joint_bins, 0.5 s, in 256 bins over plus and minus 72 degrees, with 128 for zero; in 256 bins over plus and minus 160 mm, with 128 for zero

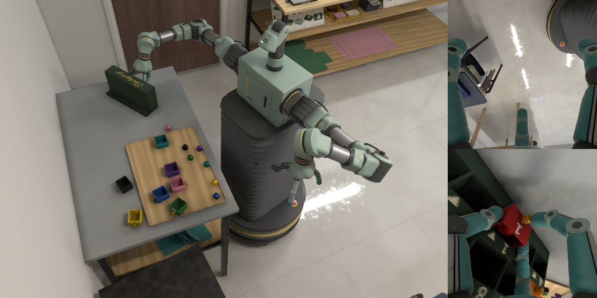R joints 134 107 -130 97 -118 87 13, 355 -609 53, 37 10 -93, -66 73 -18, 45, tips 0 -37 147, 19 11 144, -28 18 147. L joints 148 79 -111 117 -133 159 -118, 300 426 310, 0 0 -100, 0 -100 0, 142, tips 0 82 147, 71 -41 147, -71 -41 147. Torso joints 286. Base. Camera 974 855 1467, -39 -48 -79, -78 62 1

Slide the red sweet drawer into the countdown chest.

126 129 130 128 128 129 123 112 128 118 129 138 133 130 119 136 129 128 128 128 128 128 128 128 255 128 128 128 128 128 128 128 128 128 128 128 128 128
